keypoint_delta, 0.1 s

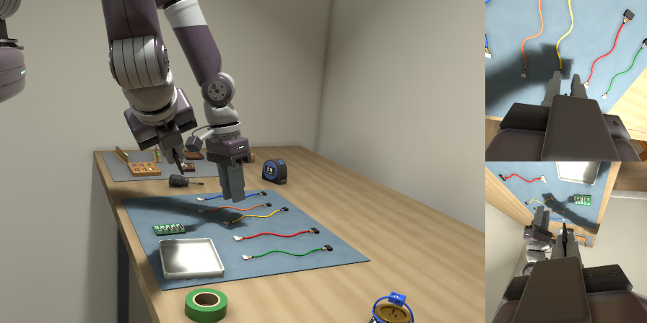R -105 194 770, 12 70 70, -87 42 -27, 8. L 3 320 937, 20 98 -1, 58 -13 -81, 23. Camera 387, 2 25 97, 100 -7 0

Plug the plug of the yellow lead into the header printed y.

R499501499494502498506493505 L513520499471507502466500500
